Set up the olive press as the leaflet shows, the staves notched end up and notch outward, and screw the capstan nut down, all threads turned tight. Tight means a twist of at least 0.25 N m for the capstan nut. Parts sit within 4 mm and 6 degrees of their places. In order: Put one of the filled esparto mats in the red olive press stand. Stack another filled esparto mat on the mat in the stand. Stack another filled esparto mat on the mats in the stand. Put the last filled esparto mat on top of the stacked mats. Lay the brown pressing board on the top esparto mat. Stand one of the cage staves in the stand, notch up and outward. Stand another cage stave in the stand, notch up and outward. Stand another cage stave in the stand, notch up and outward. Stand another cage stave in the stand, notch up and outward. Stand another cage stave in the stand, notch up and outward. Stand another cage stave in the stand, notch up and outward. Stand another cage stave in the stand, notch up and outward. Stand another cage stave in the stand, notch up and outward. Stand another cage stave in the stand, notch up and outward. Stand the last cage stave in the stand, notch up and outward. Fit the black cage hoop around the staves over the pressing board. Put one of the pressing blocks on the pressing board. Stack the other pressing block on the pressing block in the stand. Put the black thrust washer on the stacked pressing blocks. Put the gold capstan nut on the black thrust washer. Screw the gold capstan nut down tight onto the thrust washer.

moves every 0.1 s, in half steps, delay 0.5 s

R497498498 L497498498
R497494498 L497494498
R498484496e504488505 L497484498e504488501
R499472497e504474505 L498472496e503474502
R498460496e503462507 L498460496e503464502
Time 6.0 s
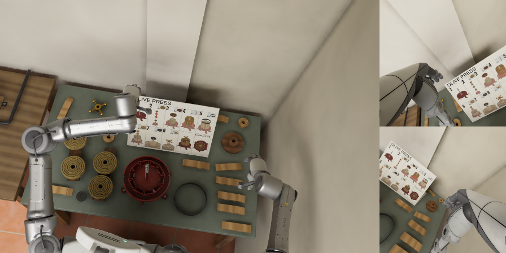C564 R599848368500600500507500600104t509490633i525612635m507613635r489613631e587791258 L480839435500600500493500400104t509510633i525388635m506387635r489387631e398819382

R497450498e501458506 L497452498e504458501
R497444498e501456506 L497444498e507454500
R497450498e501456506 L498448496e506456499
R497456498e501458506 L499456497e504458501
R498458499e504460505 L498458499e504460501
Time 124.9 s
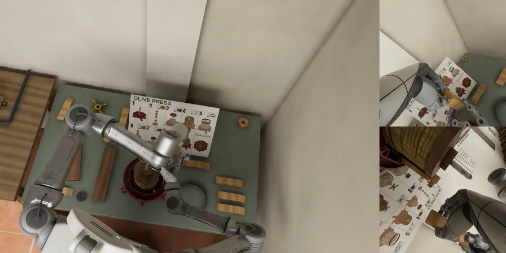C564 R525872398547499588412496547032t514525635i526573637m507574636r489547560e600858304 L528848400498600502453501412005t516463634i527443636m506442635r489453560e432815402

Rm500508500 Lt501482494
Rt500498500m500504500r500499506 Lt501482494
Rr500499506 Lt501482494
Rr500499505 Lt501482494
R494498491r500498504 Lt501482494
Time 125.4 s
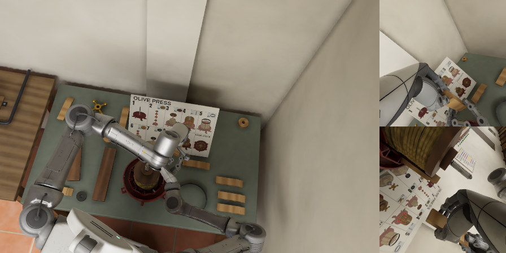C564 R525872398547499588412496547041t514521634i526578636m507579636r489547561e600858304 L528849400498600502453501412005t516463634i527443636m506442635r489453560e432815402

R487498477r500499502 Lt501482494
R479500462499502502500 Lt501482494
R474504452497504505500e488526497 L497496498t501482494
R483514465492510516500e484532499 L501498506501508498500t501482494
R508530496482522534500e480538501 L510504521502522497500t501482494
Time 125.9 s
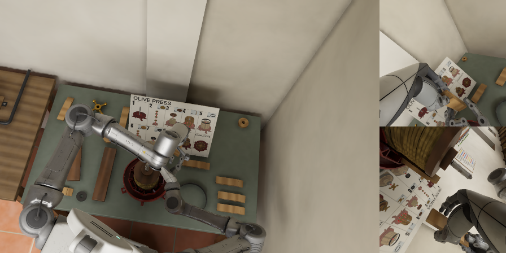C564 R525872397547499588412496547048t513519634i526583636m507583636r489544570e600858304 L528849400498600502453501412005t516463634i527443636m506442635r489453560e432815402

R527540520476530547500e479536503 L521512540502540497500t501482494i496511495e471512507
R533546527473532552500e479532503 L530516556502558494500t501482494e466518508
R536546529470534552500 L530518563504568491500t501482494e463524509
R537544527470534552500 L525520560505570489500t501482494m500507497
R537544527473532552500 L513520552505570489500t501482494i498511496
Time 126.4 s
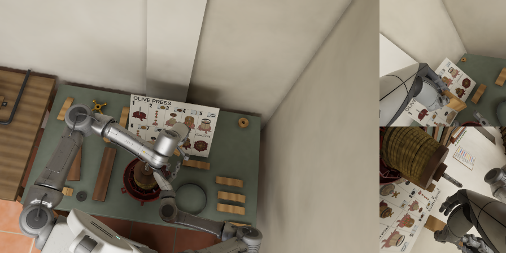C564 R523876390553512584417488554048t513519634i526583636m507583636r489543571e597866302 L530849402499600503447502415005t516463634i527443636m506442635r489453560e431816402

R539544528473532552500 L502524544502572489500t501482494
R542546530472534553500 L490526537503572488500t501482494
R542546530472534553500 L477526531503570488500t501482494
R542546530473532552500e500498507 L463528519504570491500t501482494
R543546529473532552500 L452528511504572491500t501482494
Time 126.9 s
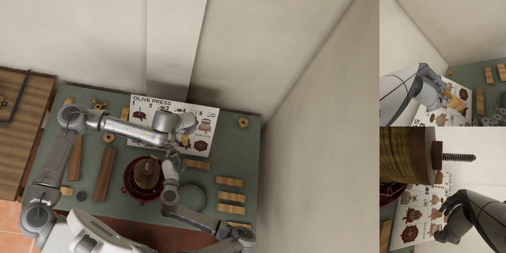C564 R533891396557559557448473581048t513519634i526583636m507583636r489543571e592872302 L537855417506600504409507460005t516463634i525443636m506442635r489453560e423820404

R546546528473532552500 L440530501502572489500t501482494
R546548528473532552500 L429532491502570489500t501482494
R539552524476528544500 L422534484503568492500t501482494
R528556516485520531500 L413532479502566494500t501482494
R514544507493510514500 L408532473502564494500t501482494
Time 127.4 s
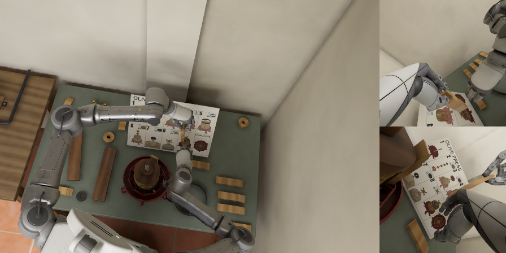C564 R544906403532592522487481597048t513519634i526583636m507583636r489543571e592873303 L531863424516599501404515524005t516463634i526443636m507442635r489453560e417826404

R504522501498504506500 L402532466502560497500t501482494
L398532461502558497500t501482494e466518497
L395532459502556497500t501482494e459514497
L406528464499550497500t501482494
L427524473499540497500t501482494
